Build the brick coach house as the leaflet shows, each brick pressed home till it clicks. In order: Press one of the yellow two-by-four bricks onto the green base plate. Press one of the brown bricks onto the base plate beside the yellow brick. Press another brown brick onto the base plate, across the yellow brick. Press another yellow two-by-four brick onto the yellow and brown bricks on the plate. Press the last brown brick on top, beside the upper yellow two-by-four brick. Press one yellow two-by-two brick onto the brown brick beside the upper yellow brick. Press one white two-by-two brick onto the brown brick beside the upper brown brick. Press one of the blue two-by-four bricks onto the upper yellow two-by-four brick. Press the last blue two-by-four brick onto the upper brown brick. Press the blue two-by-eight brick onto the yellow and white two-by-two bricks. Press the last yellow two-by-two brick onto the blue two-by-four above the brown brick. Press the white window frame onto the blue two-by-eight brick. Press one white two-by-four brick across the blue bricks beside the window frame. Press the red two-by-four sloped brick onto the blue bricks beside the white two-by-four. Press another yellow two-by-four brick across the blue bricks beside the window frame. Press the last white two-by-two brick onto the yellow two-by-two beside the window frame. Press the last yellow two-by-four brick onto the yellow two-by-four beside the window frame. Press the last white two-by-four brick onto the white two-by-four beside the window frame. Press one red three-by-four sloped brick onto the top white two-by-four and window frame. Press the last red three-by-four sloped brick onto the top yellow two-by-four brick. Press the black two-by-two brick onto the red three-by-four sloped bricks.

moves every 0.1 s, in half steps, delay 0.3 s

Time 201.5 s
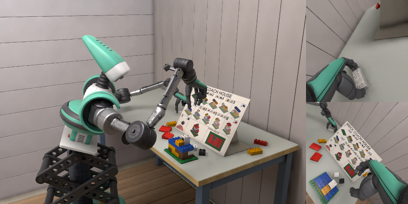C517 R544598561500600501568500573044t515517624i524577625m506577625r490540566l478539560e487613510 L551661716501600500402501521059t515490624i524416626m506416625r490459565l479461559e448637736

L500496500t503458488i498521497l501499498
L500486500t503462490i498520497m499520495r500500497l501499498
L496470493500504500500t502466492i499517498m499517496l500500498
L486454482500512500500t502470494i499515499m499515497r499499497l500500498
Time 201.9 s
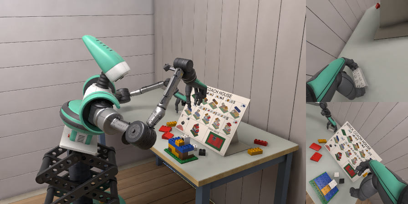C517 R544598561500600501568500573044t515517624i524577625m506577625r490540566l478539560e487613510 L551661716501600500402501521057t515488624i524416625m507416625r490460561l479460556e447637736

L472448465500526500500t502473495i499513499m500514498l500500498
L458446449500540500500t501475496m500513498
L448448433500552500500t501476496i499512499r500499498l500499498
L442450425500558500500i499513499
